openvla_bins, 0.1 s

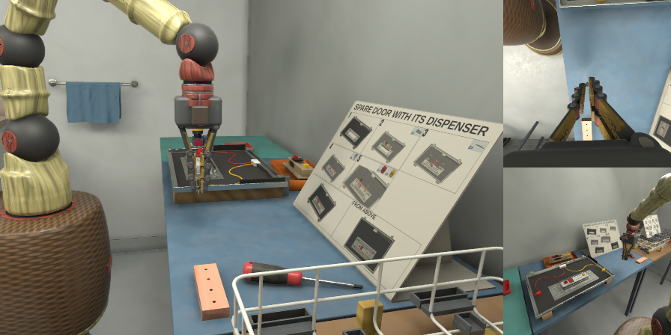R -112 31 793, -2 97 24, 97 -4 24, 7. Camera 301, 2 -97 -25

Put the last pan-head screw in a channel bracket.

124 124 145 128 128 128 0
